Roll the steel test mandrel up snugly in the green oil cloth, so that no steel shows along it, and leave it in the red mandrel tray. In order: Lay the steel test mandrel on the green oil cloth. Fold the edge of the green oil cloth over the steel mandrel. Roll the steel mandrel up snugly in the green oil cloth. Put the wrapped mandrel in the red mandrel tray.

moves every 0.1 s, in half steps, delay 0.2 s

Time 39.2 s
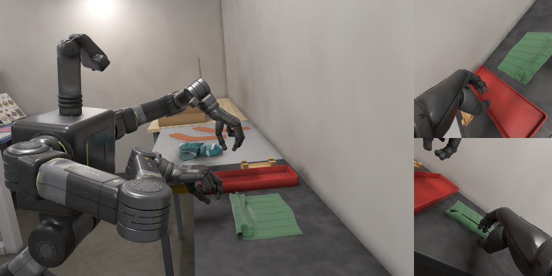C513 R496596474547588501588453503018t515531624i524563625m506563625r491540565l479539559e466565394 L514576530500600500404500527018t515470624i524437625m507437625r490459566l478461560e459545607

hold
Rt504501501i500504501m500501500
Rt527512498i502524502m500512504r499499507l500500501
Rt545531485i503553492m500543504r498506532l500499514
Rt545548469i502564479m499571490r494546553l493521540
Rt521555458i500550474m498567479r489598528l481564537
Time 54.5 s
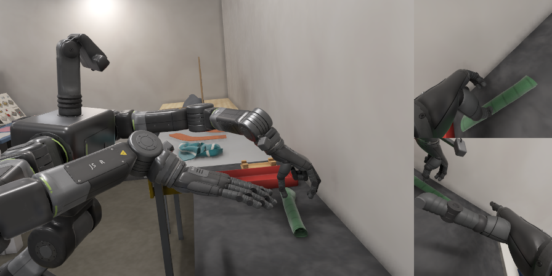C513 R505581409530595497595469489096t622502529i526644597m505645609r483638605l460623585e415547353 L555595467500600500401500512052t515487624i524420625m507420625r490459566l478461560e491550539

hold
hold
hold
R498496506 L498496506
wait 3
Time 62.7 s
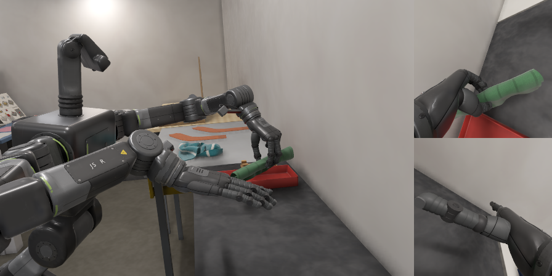C513 R505581409530595497595470489096t622502529i526644597m505645609r483638605l460623585e415547353 L539582501500600500433500574023t517477625i526439626m507437626r490457556l478458551e481549582

L471496568499548502500e471514540
L471492568499548502500
L471494570500548500500
L472498566500546500500
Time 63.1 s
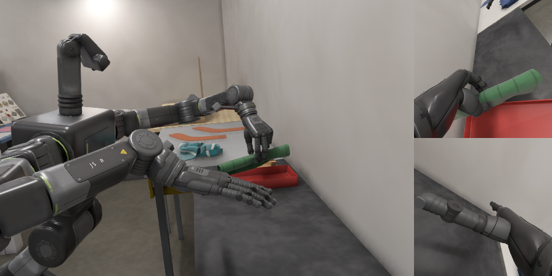C513 R505581409530595497595470489096t622502529i526644597m505645609r483638605l460623585e415547353 L533582515500600499460501592023t517477625i526439626m507437626r490457556l478458551e475552592

L476510557500540500500
L478524543502532501500
L487530525502518501500i495518493
L493526510
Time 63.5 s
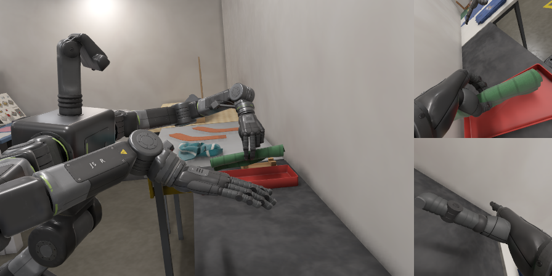C513 R505581409530595497595470489096t622502529i526644597m505645609r483638605l460623585e415547353 L528584527500600499489501599023t516477625i526439626m507437626r490457556l478458551e470555597

L497514500
hold
hold
hold
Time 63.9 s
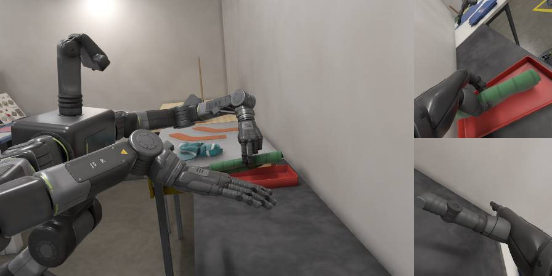C513 R505581409530595497595470489096t622502529i526644597m505645609r483638605l460623585e415547353 L527590529500600499494501600023t516476625i525439626m507437626r490457556l478458551e469558598

hold
R497498500
L497492498
hold
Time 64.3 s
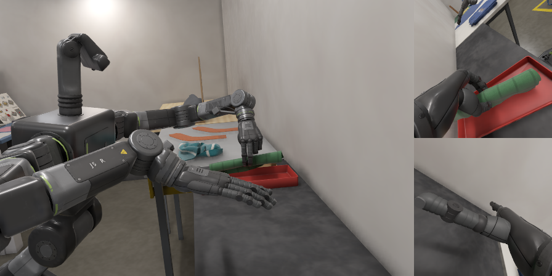C513 R505581409530595497595470489096t622502529i526644597m505645609r483638605l460623585e415547353 L527590529500600499494501600023t516476625i525439626m507437626r490457556l478458551e469558598

hold
L498492499
hold
hold
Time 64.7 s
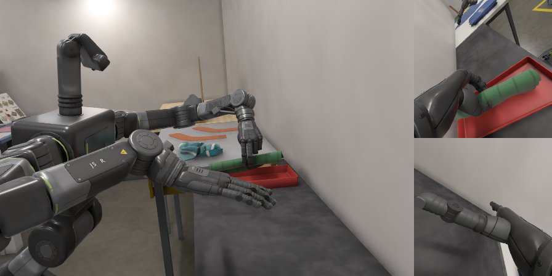C513 R505581409530595497595470489096t622502529i526644597m505645609r483638605l460623585e415547353 L527590529500600499494501600023t516476625i525439626m507437626r490457556l478458551e469558598

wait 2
L497510500503500500500
L498528499
L498538499e499512502
L498536499e499508502
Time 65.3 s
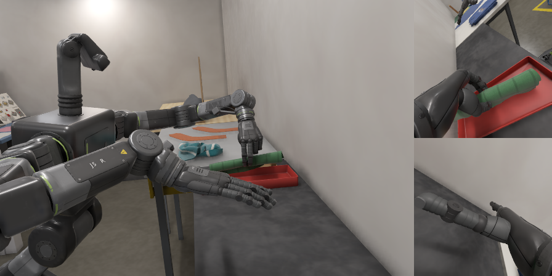C513 R505581409530595497595470489096t622502529i526644597m505645609r483638605l460623585e415547353 L527590529500600500494500600023t516476625i525439626m507437626r490457556l478458551e469558598

L499532502
L496530502
L495526506
L496520509
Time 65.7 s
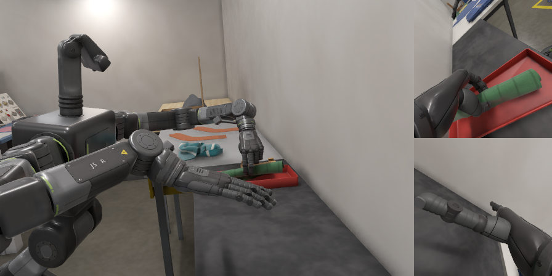C513 R505581409530595497595470489096t622502529i526644597m505645609r483638605l460623585e415547353 L528599529500600501495499600023t516476625i524439626m507437626r490457556l478458551e468561599

L499512512
L499508509
L498502506
hold
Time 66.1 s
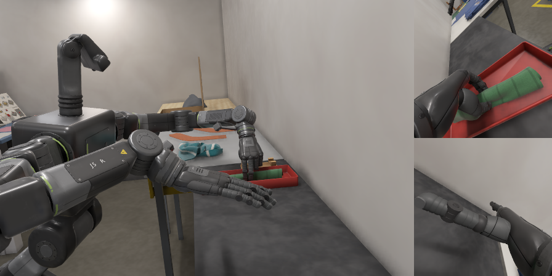C513 R505581409530595497595470489096t622502529i526644597m505645609r483638605l460623585e415547353 L527605531500600501494499600023t516476625i524439626m507437626r490457556l478458551e467563599

hold
hold
L498500499t502466488i497516494m498515493r500500501
Lt500482495i498504498m499504497r500501504l501501503
Lt499501499i499489500m499490499r500502508l501502507
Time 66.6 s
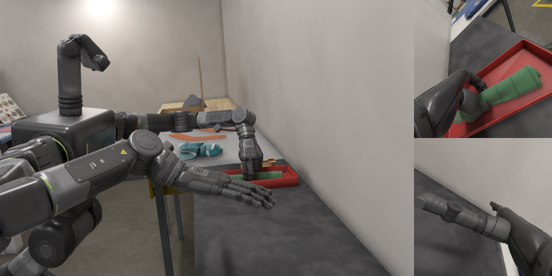C513 R505581409530595497595470489096t622502529i526644597m505645609r483638605l460623585e415547353 L527606531500600500494499600023t516476625i524439626m507437626r490457556l478458551e467563600

L497496500t499508499i500485499m500486499r500501505l500502505
Lt500511500i500485499m500486499
Li500492500m500493500r500500502l500500502
Lt500503500i500498500
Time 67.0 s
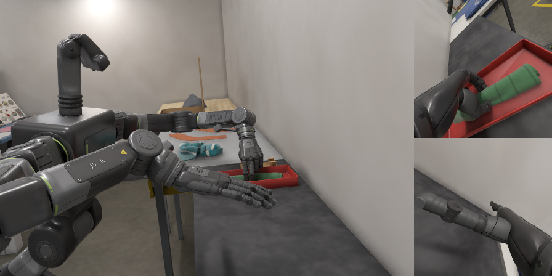C513 R505581409530595497595470489096t622502529i526644597m505645609r483638605l460623585e415547353 L527606531500600500494500600037t515479624i524427625m506426625r490459562l478460557e467563600

Li500501500m500501500
L499488502t500499500r500500502l500500501
L497472500m500501500
L497454500
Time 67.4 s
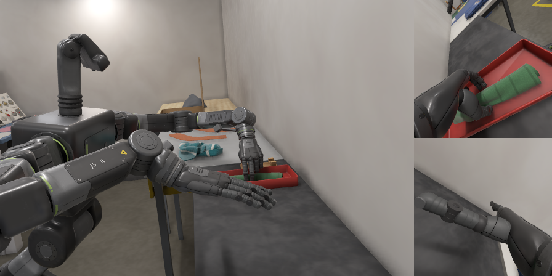C513 R505581409530595497595470489096t622502529i526644597m505645609r483638605l460623585e415547353 L527606531500600501494499600047t515484624i524422625m506422625r490459564l478460559e467563600

L497442500
L494438501500498500500
L488436499500492500500
L477432501500484500500e484470518
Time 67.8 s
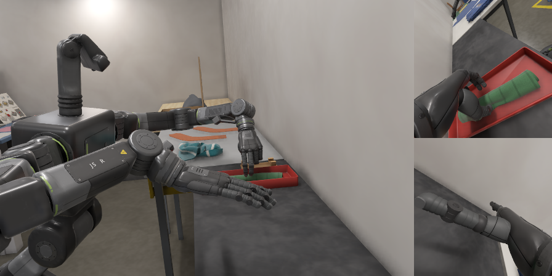C513 R505581409530595497595470489096t622502529i526644597m505645609r483638605l460623585e415547353 L527597531500600501494499600046t515483624i524422625m507423625r490459566l478460559e467561600

L464424501500472500500r500501500e476464527
L456422503500466500500e466466532
L454426501500464500500
L460438501500470500500
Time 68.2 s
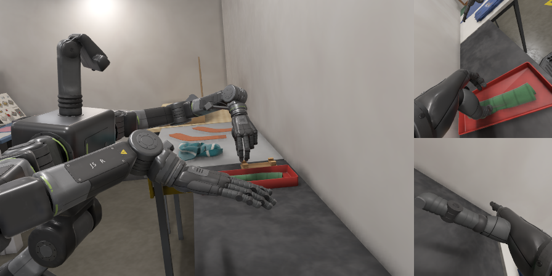C513 R505581409530595497595470489096t622502529i526644597m505645609r483638605l460623585e415547353 L522583531500600501480499598046t515483624i524422625m507423625r490460566l478460559e465555603

L471454499500478500500
L483472500500486500500
L492486501
hold
